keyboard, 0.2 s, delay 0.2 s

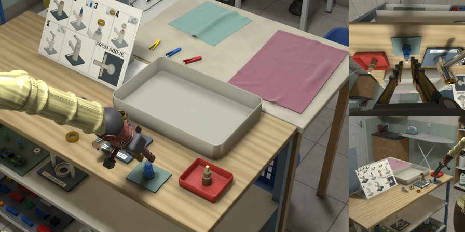R -95 1198 1206, 29 85 44, -83 0 55, 22. Camera 1299, -1 66 76, 100 1 0

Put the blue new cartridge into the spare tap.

> d1 f2
